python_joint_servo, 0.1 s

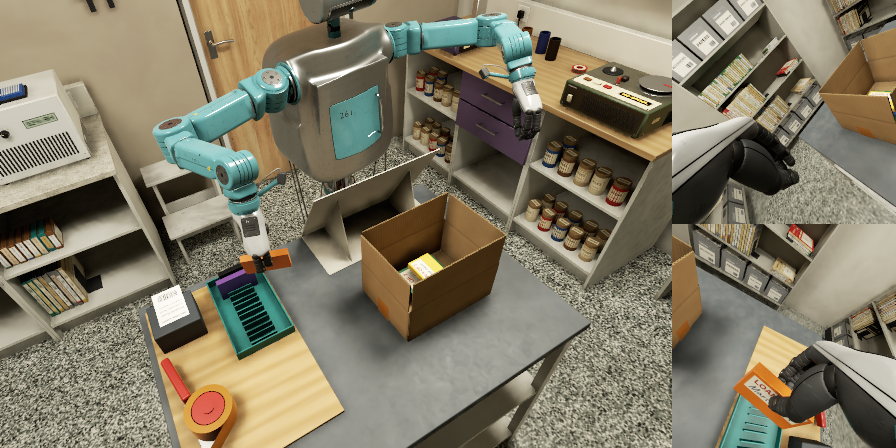R joints 70 86 -58 97 77 -84 41, 408 -525 273, -25 16 -96, 82 -49 -30, 12, tips 15 34 124, 21 61 125, 5 61 125. L joints 98 52 -83 99 76 -62 28, 558 211 332, 8 -4 -100, -91 40 -9, 6, tips 15 -36 124, 21 -57 125, 4 -57 125. Torso joints 409. Base. Camera 1036 -762 972, -59 42 -69, 63 77 -7
right.servo_j([1.226, 1.507, -1.007, 1.697, 1.347, -1.465, 0.718])
right.gripper.move(0.012)
right.move_thumb(0.015, 0.034, 0.124)
right.move_index(0.021, 0.061, 0.125)
right.move_middle(0.005, 0.061, 0.125)
left.servo_j([1.707, 0.904, -1.451, 1.735, 1.332, -1.075, 0.480])
left.gripper.move(0.006)
left.move_thumb(0.015, -0.036, 0.124)
left.move_index(0.021, -0.057, 0.125)
left.move_middle(0.004, -0.057, 0.125)
torso.move(0.409)
base.move(0.000, 0.000, 0.000)

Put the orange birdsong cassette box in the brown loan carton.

right.servo_j([1.307, 1.270, -0.977, 1.593, 1.249, -1.711, 0.890])
right.gripper.move(0.000)
right.move_thumb(0.016, 0.047, 0.120)
right.move_index(0.020, 0.052, 0.122)
right.move_middle(0.005, 0.057, 0.123)
left.servo_j([1.707, 0.905, -1.450, 1.735, 1.334, -1.074, 0.479])
left.move_thumb(0.015, -0.036, 0.125)
left.move_middle(0.004, -0.057, 0.126)
